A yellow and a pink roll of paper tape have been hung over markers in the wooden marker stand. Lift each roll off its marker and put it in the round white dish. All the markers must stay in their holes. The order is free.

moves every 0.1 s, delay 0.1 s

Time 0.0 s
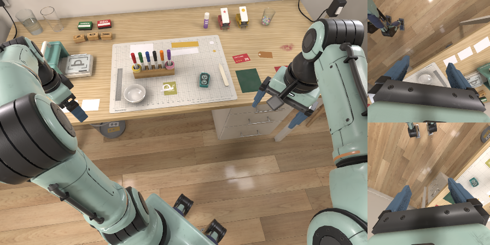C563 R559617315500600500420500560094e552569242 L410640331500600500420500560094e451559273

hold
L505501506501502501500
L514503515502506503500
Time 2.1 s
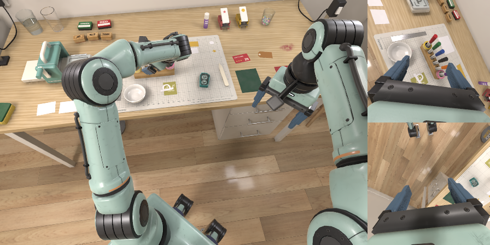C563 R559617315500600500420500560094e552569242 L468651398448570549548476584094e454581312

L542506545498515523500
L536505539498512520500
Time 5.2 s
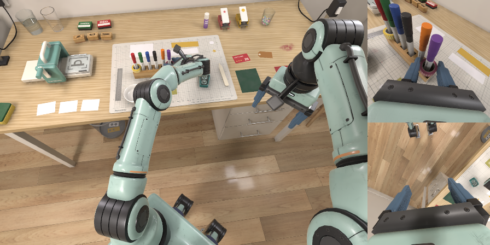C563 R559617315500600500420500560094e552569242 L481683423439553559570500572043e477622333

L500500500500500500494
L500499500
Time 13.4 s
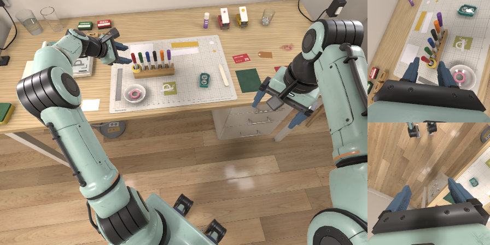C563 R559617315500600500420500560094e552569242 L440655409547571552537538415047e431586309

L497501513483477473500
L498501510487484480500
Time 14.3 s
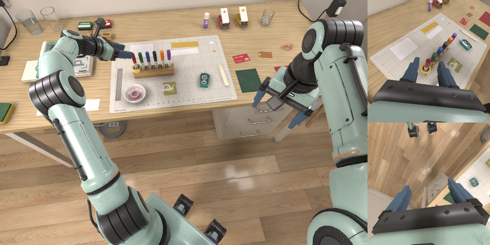C563 R559617315500600500420500560094e552569242 L439656414556564552568500427047e428596315

L502518502500500500519e495509503
L504537504e493518507
L507557506e492529512
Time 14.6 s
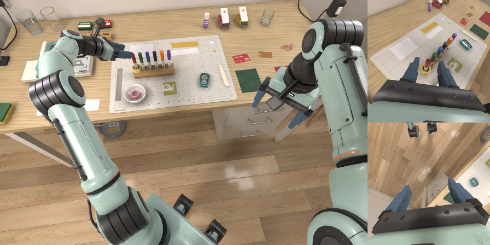C563 R559617315500600500420500560094e552569242 L439656414556564552568500426049e428596315

L508562508e494534515
L509555508e496532514
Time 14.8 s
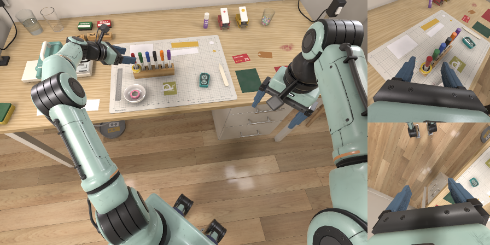C563 R559617315500600500420500560094e552569242 L440665415556564552568500427066e426600317

L510541508e499527512
L508525507
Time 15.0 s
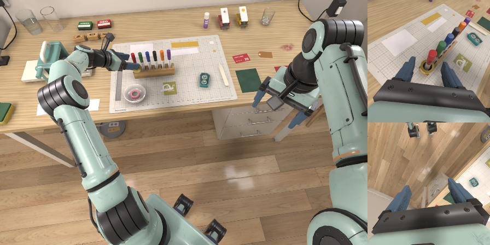C563 R559617315500600500420500560094e552569242 L441675416557564552568500426066e425606320

L506515505
L503506503
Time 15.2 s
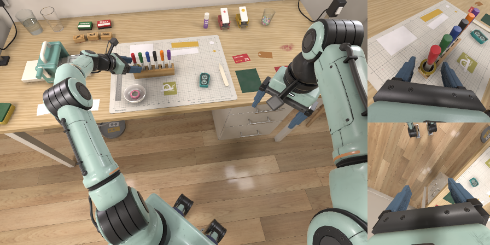C563 R559617315500600500420500560094e552569241 L443680417557564552568500426066e425610321

hold
hold
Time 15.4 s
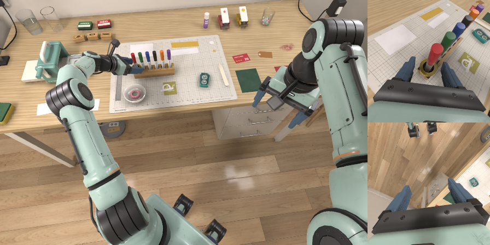C563 R559617315500600500420500560094e552569242 L443682418556564552568500426066e426611322

L500500500
hold
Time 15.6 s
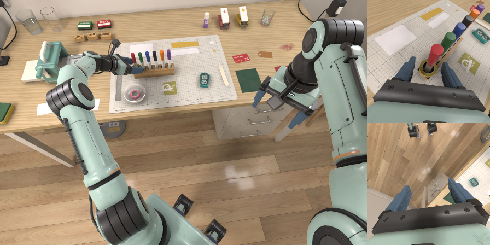C563 R559617315500600500420500560094e552569242 L444682418556564552568500427066e426611322

hold
L500500500500500500472
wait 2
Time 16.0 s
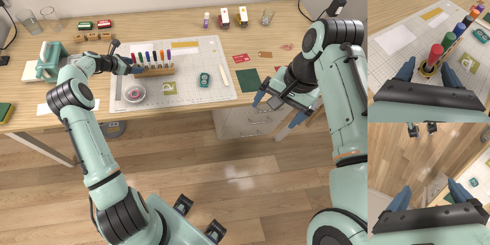C563 R559617315500600500420500560094e552569242 L444682418556564552568500427055e426611322

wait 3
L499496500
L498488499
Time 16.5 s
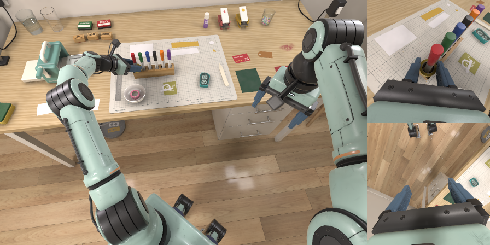C563 R559617315500600500420500560094e552569242 L444682418556564552568500427041e426611322

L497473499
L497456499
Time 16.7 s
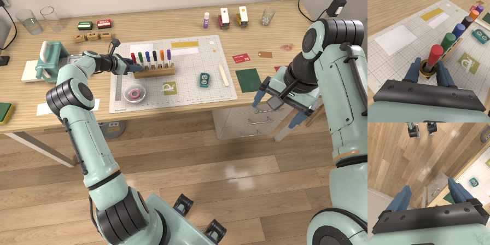C563 R559617315500600500420500560094e552569242 L443680418556564552568500427041e426609321

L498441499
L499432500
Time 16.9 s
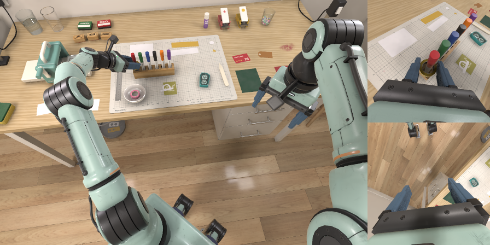C563 R559617315500600500420500560094e552569242 L443675418556564552568500427042e426607321

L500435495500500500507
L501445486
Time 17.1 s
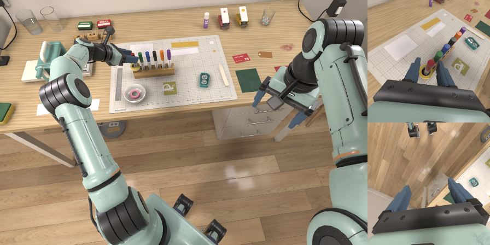C563 R559617315500600500420500560094e552569242 L443664418556564552568500427038e428602319

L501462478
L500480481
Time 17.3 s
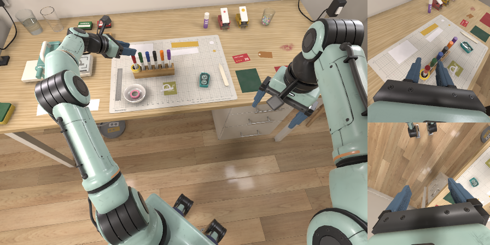C563 R559617315500600500420500560094e552569242 L443654417556564552568500427039e429596316

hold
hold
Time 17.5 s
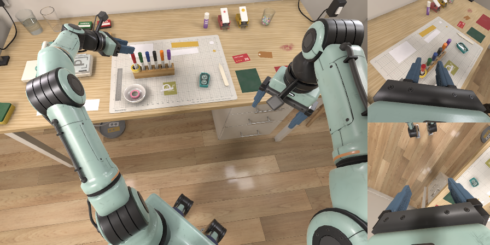C563 R559617315500600500420500560094e552569242 L443649413556564552568500427039e430591313

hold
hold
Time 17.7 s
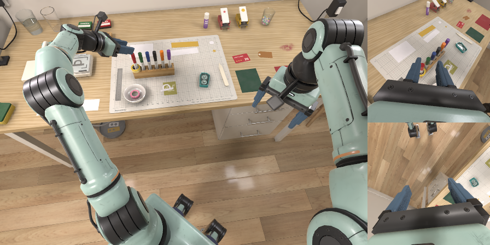C563 R559617315500600500420500560094e552569242 L443649412556564552568500427039e430590312

L499502500500500500527
L494514504
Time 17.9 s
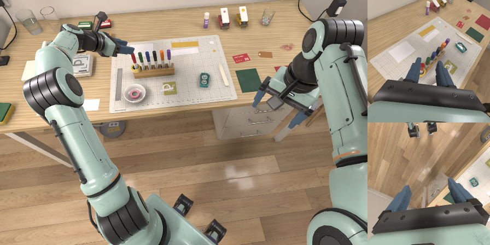C563 R559617315500600500420500560094e552569242 L443649412556564552568500427039e430590312

L488529508
L488546510
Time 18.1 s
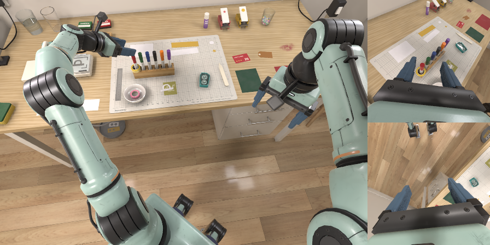C563 R559617315500600500420500560094e552569242 L442650412556564552568500427066e429593314

L494556510
L501561508
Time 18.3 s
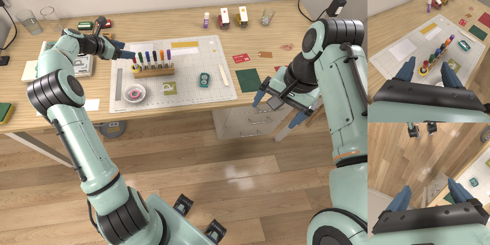C563 R559617315500600500420500560094e552569242 L440656414556564552568500427066e428595315

L506560508
L508550507
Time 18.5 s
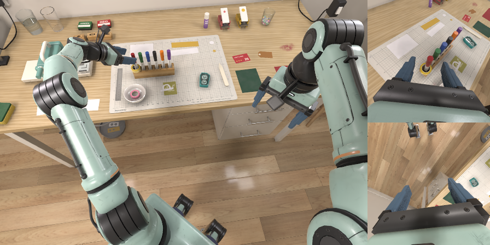C563 R559617315500600500420500560094e552569242 L440668416557564552568500426066e426604319

L508538508
L507523507
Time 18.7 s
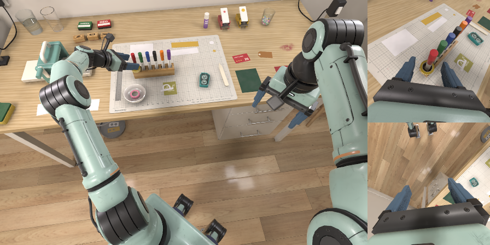C563 R559617315500600500420500560094e552569242 L441675416557564552568500426066e426607320

L506513505
hold
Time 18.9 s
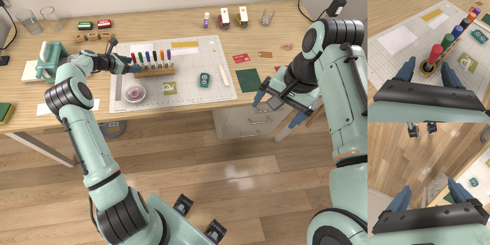C563 R559617315500600500420500560094e552569242 L442680418557564552568500427066e426610322

hold
hold
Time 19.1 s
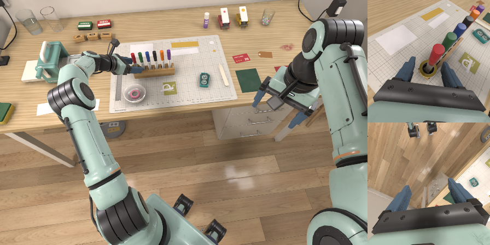C563 R559617315500600500420500560094e552569242 L443681418556564552568500427066e426611322

L500500500500500500473
hold
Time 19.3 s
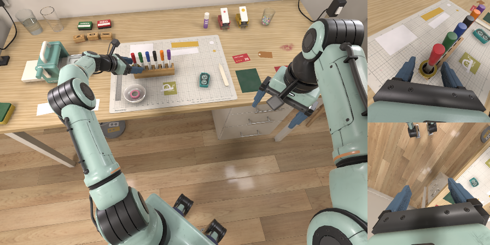C563 R559617315500600500420500560094e552569242 L443682418556564552568500427066e426611322

hold
hold
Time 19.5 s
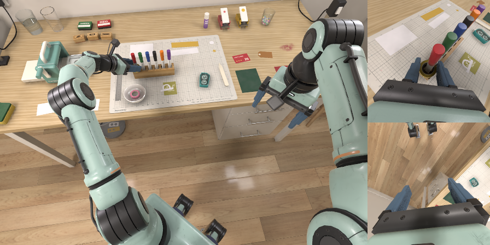C563 R559617315500600500420500560094e552569242 L443682418556564552568500427041e426611322

hold
L500500500500500500497
L500499500
L500492499500500500497
L499481499500500500497
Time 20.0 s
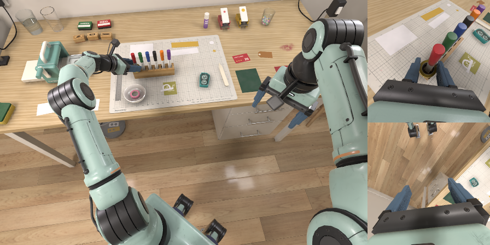C563 R559617315500600500420500560094e552569242 L443681418556564552568500427042e426611322

L499463499500500500497
L499448499499500500497
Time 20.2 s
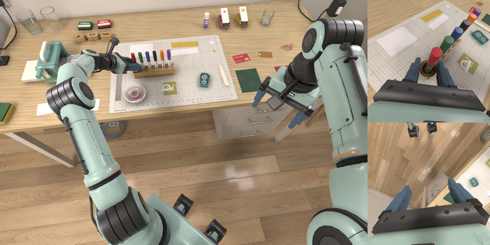C563 R559617315500600500420500560094e552569242 L443678418556564552568500427042e426610322

L500436500499500500497
L500432498500500500497
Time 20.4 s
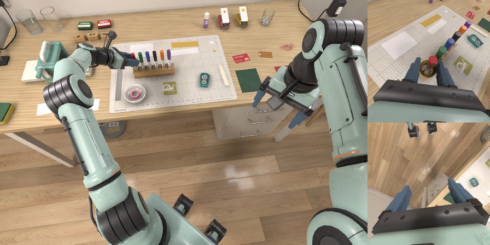C563 R559617315500600500420500560094e552569242 L443669418556564552568500427042e427606321

L501439491500500500497
L501452480500500500497
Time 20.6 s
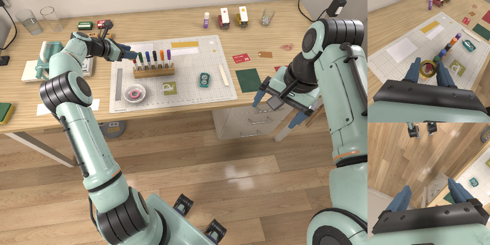C563 R559617315500600500420500560094e552569242 L443658418556564552568500427042e429601319

L501472463500500500497
L502488448500500500497
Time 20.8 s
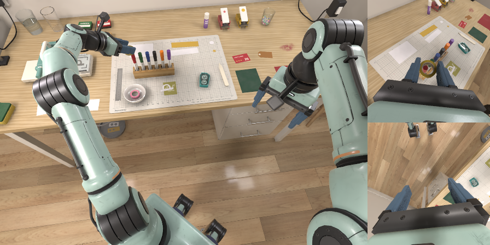C563 R559617315500600500420500560094e552569242 L443650414556564552568500427042e430595316

L502502438500500500497
L503510436500500500497
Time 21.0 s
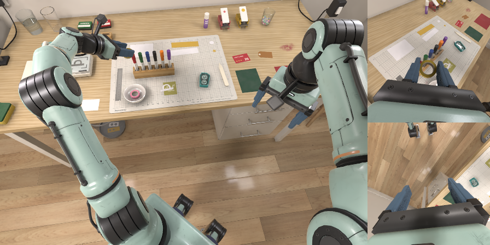C563 R559617315500600500420500560094e552569242 L443649403556564553568500427042e432583306

L503524444500500500497
L502538454500501500497
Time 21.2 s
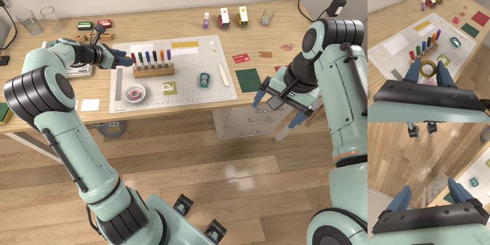C563 R559617315500600500420500560094e552569242 L444650395556564553568500427042e433579303

L501552470499501500497
L500560484499501500497e481519511
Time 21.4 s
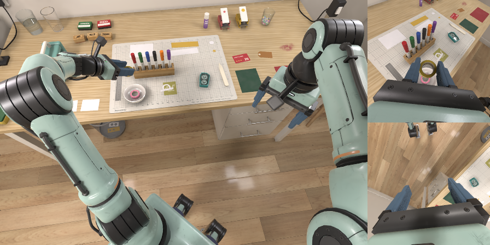C563 R559617315500600500420500560094e552569242 L444657388556564553568501427042e434576300

L500558494499500500497
L500550498500500500497
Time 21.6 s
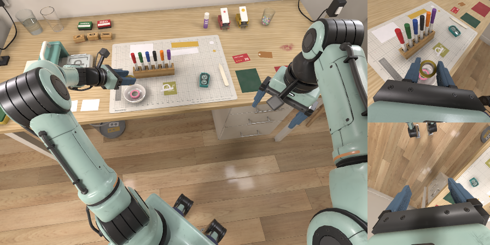C563 R559617315500600500420500560094e552569242 L444669385556564552568500427042e429581302

L500536500
L501525500
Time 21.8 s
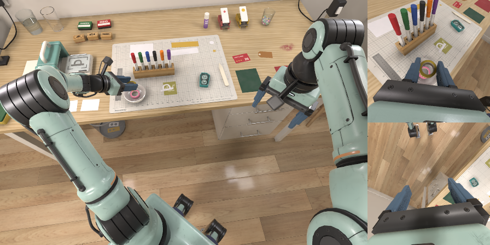C563 R559617315500600500420500560094e552569242 L444676385556564552568500427042e426585305

L501513500
hold
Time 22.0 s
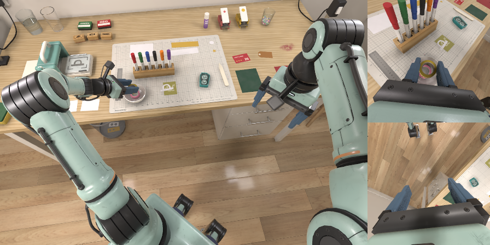C563 R559617315500600500420500560094e552569242 L444679385556564552568500427042e425586306

L500501500
hold
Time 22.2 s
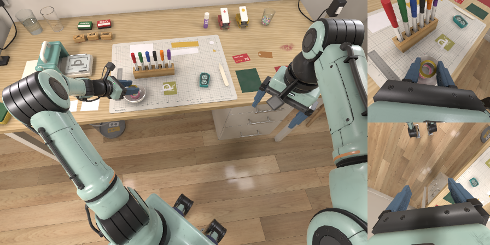C563 R559617315500600500420500560094e552569242 L444679385556564552568500427042e425587306

hold
L500508501
L501516501
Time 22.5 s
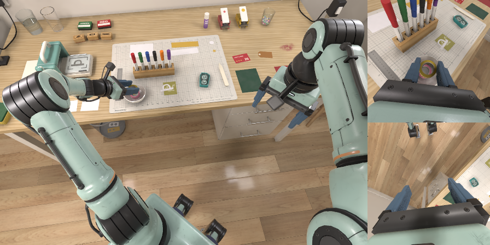C563 R559617315500600500420500560094e552569242 L444680385556564552568500427042e425587306

L501520502
L501518502
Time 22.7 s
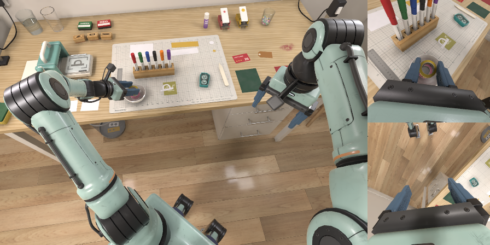C563 R559617315500600500420500560094e552569242 L444683385556564552568500427042e424589307

L501513502
L500509501
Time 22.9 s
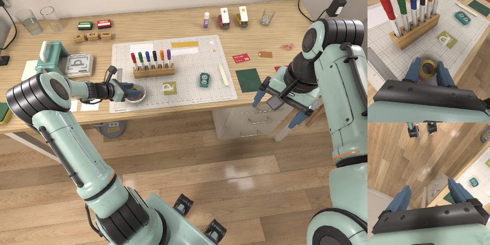C563 R559617315500600500420500560094e552569242 L445685386556564552568500427042e423590308

hold
L500502500
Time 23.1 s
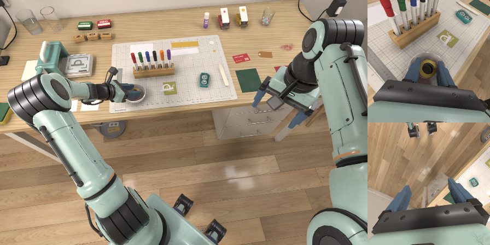C563 R559617315500600500420500560094e552569242 L445687386556564552568500427042e423591309

hold
hold
L500500500500500500510
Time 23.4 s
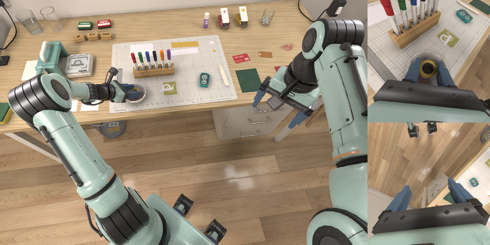C563 R559617315500600500420500560094e552569242 L445687386556564552568500427042e423592309

L500500500500500500508
hold
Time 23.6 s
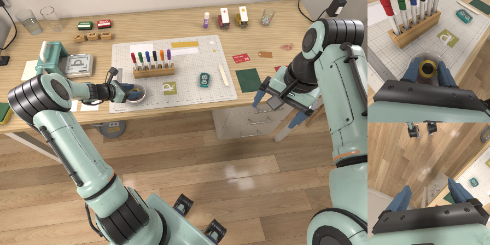C563 R559617315500600500420500560094e552569242 L445687386556564552568500427052e423592309

hold
L500495500
L500486500
